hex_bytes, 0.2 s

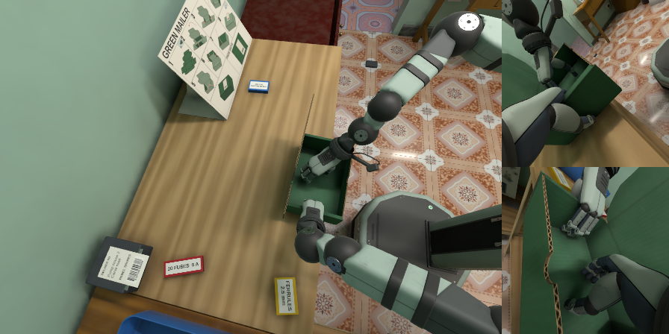R 155 695 265, -1 100 -1, -92 -1 -38, 50, tips 13 6 104, 17 69 105, 3 68 105, -11 71 103. L 126 694 136, 1 100 0, -26 0 -97, 4, tips 13 -38 103, 17 -54 105, 4 -55 105, -11 -55 102. Base. Camera 1510, -7 92 40, 100 7 0

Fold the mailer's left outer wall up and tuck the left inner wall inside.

7D48328008008008006808008008008008008008008008008008008007BF7FA7FE800800800FFF800800800800800800800800800800800800800800800
